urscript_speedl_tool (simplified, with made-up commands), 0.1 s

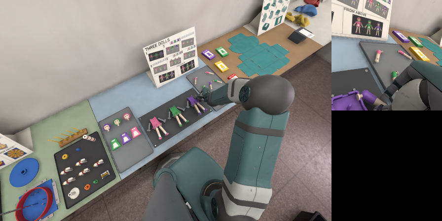R 245 756 445, -19 98 11, 39 -2 92, 3, tips 16 34 125, 16 59 126, 6 44 68. Base. Head 53 66. Camera 1601, 0 91 41, 100 0 0

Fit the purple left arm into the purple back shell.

speedl(in_tool([0.000, 0.000, 0.000, 0.00, 0.00, 0.00]), a=5)
rq_move(246)
set_thumb([0.000, -0.026, 0.005])
set_index([0.000, 0.026, 0.005])
set_middle([0.000, 0.000, 0.000])
set_base([0.000, 0.000, 0.00])
set_head([0.00, 0.00])
